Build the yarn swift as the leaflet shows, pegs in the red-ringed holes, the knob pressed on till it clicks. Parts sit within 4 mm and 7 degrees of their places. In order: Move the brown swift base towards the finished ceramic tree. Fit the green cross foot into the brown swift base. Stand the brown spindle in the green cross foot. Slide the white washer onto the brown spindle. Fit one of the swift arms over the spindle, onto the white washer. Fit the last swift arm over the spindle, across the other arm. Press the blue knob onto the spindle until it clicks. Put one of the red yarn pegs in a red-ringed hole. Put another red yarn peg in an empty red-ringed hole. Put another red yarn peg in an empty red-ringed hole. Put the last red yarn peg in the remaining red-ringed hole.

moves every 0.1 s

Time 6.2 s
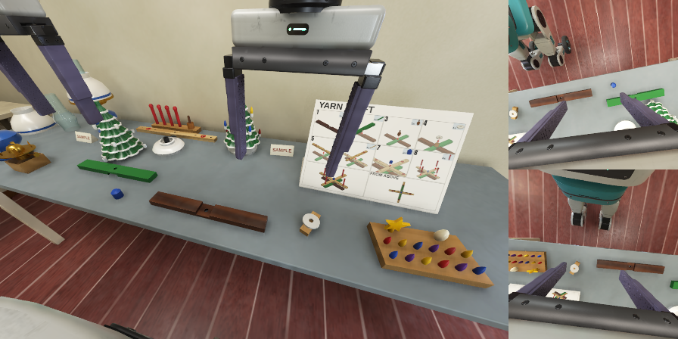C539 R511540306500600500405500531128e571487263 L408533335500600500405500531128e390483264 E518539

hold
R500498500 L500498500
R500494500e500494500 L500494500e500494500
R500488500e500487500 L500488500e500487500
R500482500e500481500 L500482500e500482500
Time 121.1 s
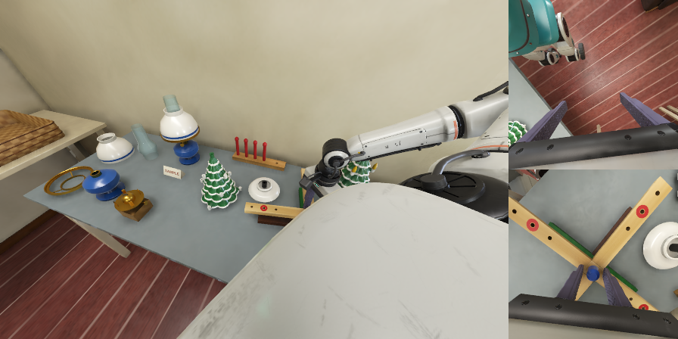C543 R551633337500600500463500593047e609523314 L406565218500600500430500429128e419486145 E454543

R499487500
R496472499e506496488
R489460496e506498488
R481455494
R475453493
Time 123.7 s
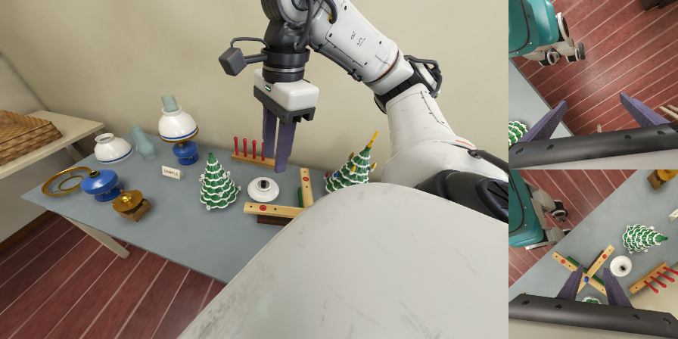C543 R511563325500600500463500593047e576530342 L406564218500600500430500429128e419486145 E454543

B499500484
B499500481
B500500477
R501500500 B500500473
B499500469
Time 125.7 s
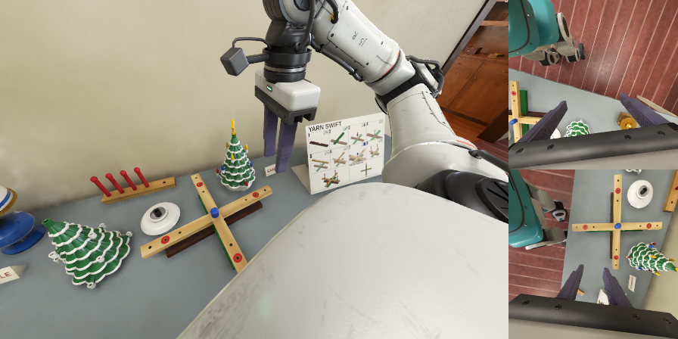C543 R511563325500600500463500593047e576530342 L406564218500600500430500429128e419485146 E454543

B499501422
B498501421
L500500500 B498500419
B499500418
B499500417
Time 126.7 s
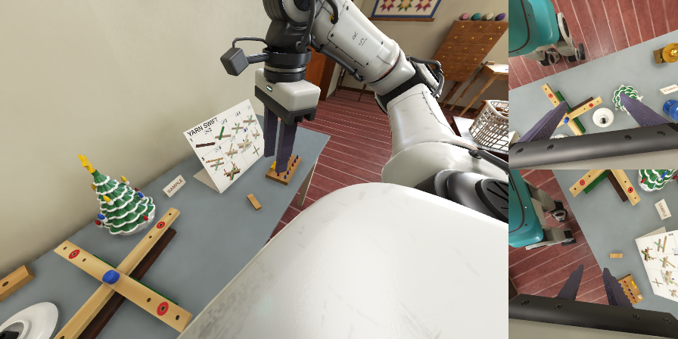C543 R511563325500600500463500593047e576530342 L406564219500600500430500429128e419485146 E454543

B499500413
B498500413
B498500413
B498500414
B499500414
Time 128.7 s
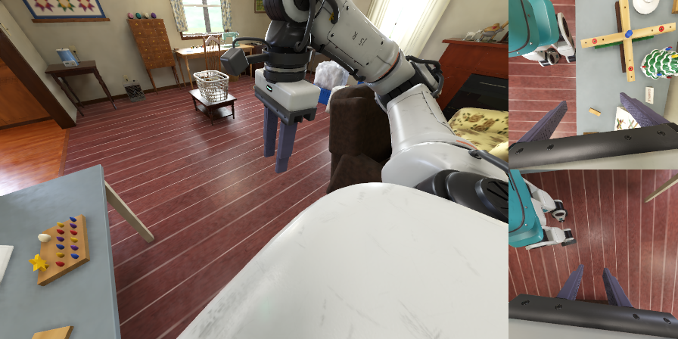C543 R511563325500600500463500593047e576530342 L406564219500600500430500429128e419485146 E454543

B499500445
B499500449
B499500453
B499500456
B499500459
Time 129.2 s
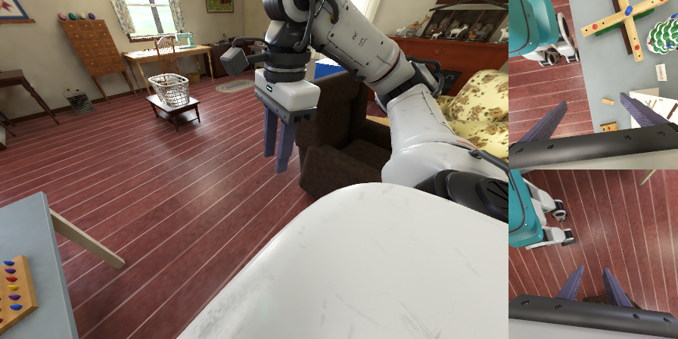C543 R511563325500600500463500593047e576530342 L406564219500600500430500429128e419485146 E454543

B499500462
R499500500 L500500499 B500500466
B500500470
B499500474
B499500477
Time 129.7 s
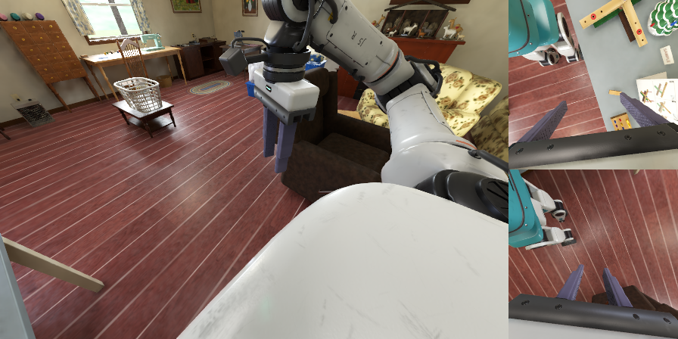C543 R511563325500600500463500593047e576530342 L406564218500600500430500429128e420485145 E454543

B500500481
B500500485
R499500500 B500500490
L500500499 B500500494
hold
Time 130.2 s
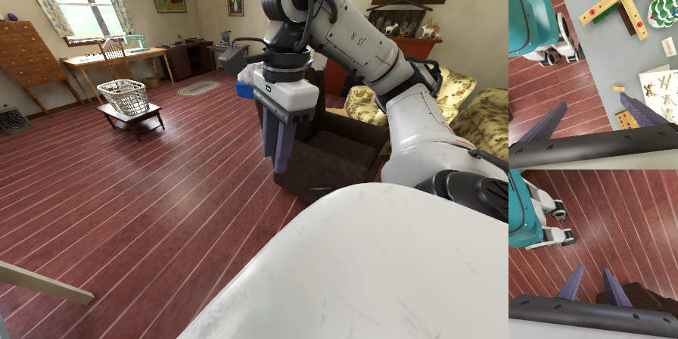C543 R511563325500600500463500593047e576530342 L406564218500600500430500429128e419486145 E454543

B495500502
B485500509
B473500517
B462499525
B453499531
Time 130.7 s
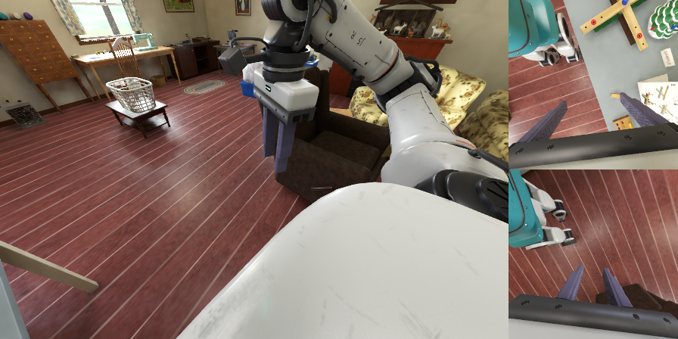C543 R511563325500600500463500593047e576530342 L406564218500600500430500429128e420486145 E454543

R500500500 B446498536
B440498539
L501499499 B436498542
B435497543
B435497543
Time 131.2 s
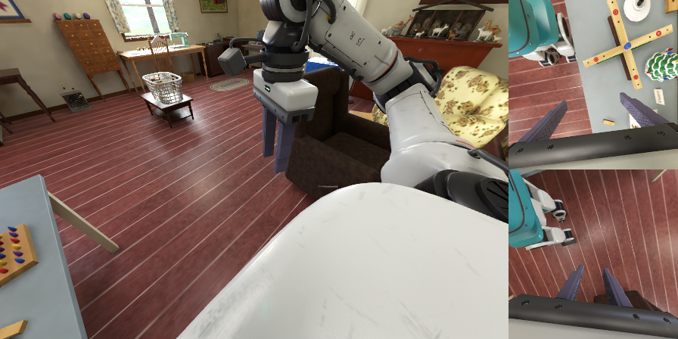C543 R511563326500600500463500593047e576530343 L406564218500600500430500429128e420486145 E454543

B437497542
R500500500 B441498539
B448498535
B456499530
B465499523
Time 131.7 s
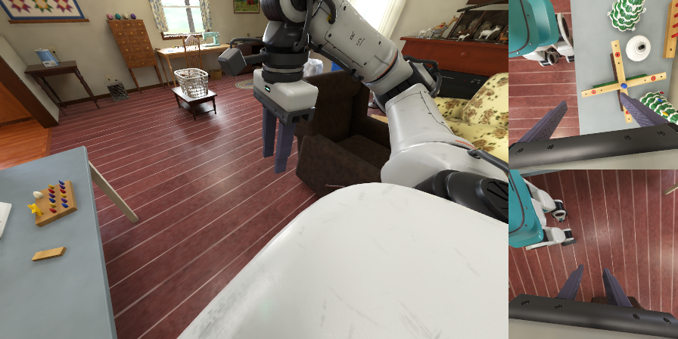C543 R511563325500600500463500593047e575530343 L406564218500600500430500429128e419486145 E454543

B475500516
R500501501 L499501502 B486500509
L499501502
hold
hold
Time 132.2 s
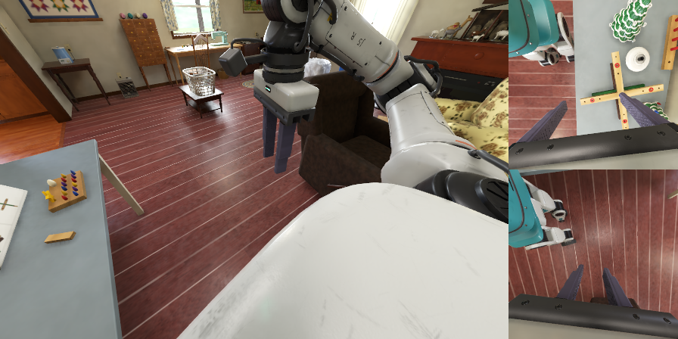C543 R511563325500600500463500593047e576530342 L406564218500600500430500429128e419486145 E454543

hold
hold
hold
hold
E505500
E521500
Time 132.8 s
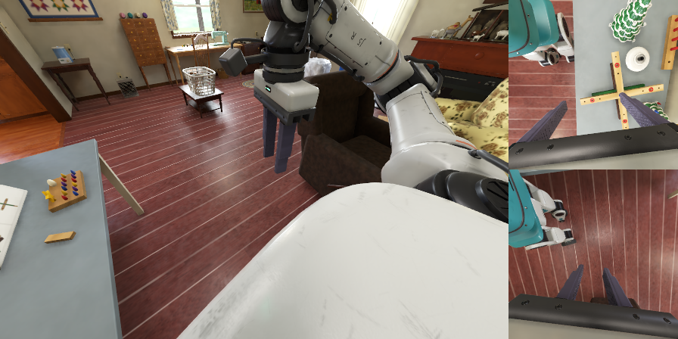C543 R511563325500600500463500593047e576530342 L406564218500600500430500429128e419486145 E454543

E547500
E577500
E606500
E631500
E649500
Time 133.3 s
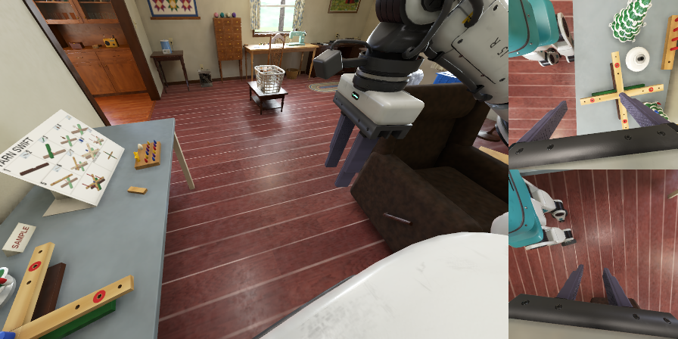C543 R549563312500600500505500600047e615530300 L409564258500600500407500464128e391486186 E479543

E661500
E664500
E660500
E649500
E630500
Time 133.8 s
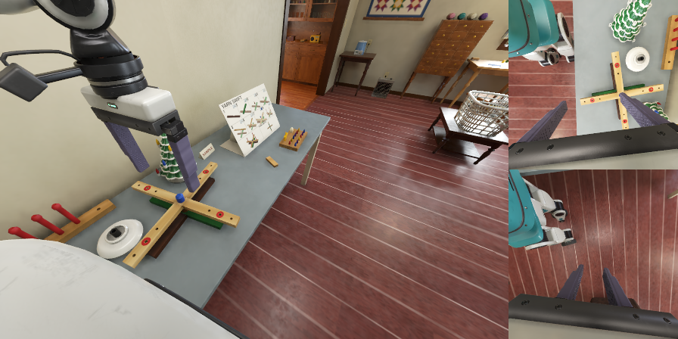C543 R593563246500600500579500561047e627530188 L461564318500600500412500548128e394486285 E528543

E605500
E574500
E542500
hold
hold
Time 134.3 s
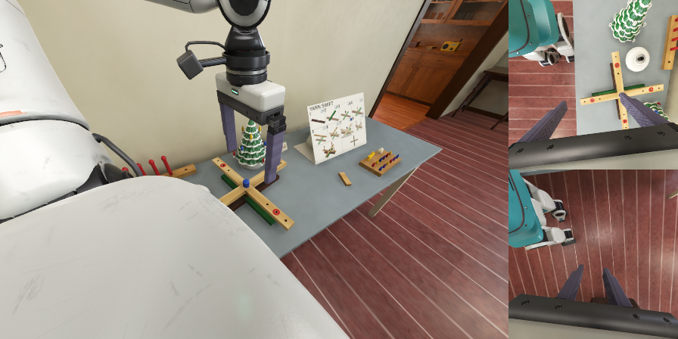C543 R591563209500600500597500526047e600530143 L497564326500600500438500578128e423486322 E551543

hold
hold
hold
hold
L495504511500496500460
L490509523500492500460
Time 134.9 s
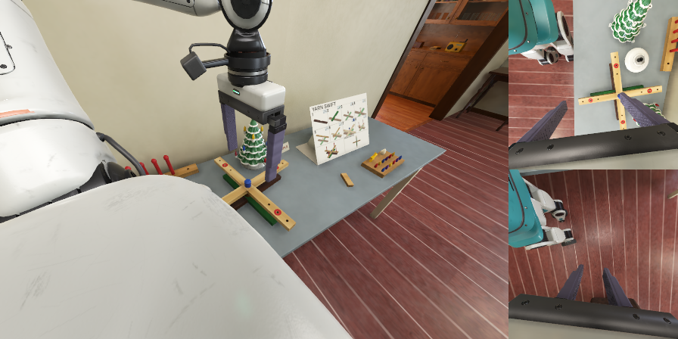C543 R591563208500600500597500525047e599530142 L497565329500600500435500576128e423486323 E552543

L485513534500488500460
L481516540500486500460
L478517542500484500460
L476518542501484500460e488512501
L473519541501484501460
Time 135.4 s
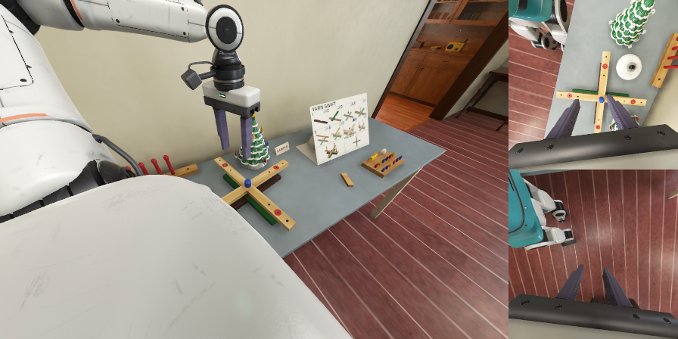C543 R591563208500600500597500525047e599530142 L485575351500600499417501556055e416495325 E552543

L471519539501484501479
L469519537501484500500
L466518536501484500500
L464519534501484501500e494503496
L463519531501484501500e496501497
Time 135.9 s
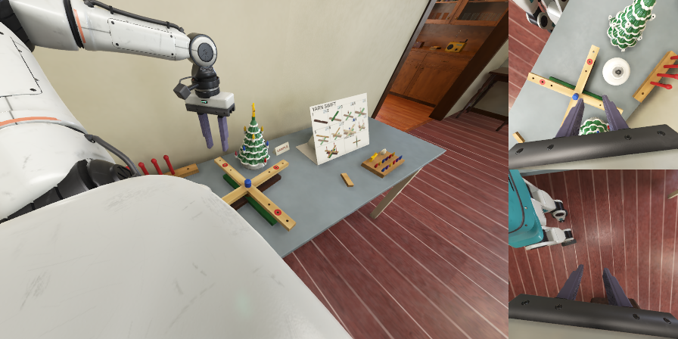C543 R591563208500600500597500525047e599530142 L470584368501600499405501531044e411500325 E552543

L462519530501484501500e496502498
L461519529501484501500
L460519527501484500500
L459519525501484500500
L458519522500484501500
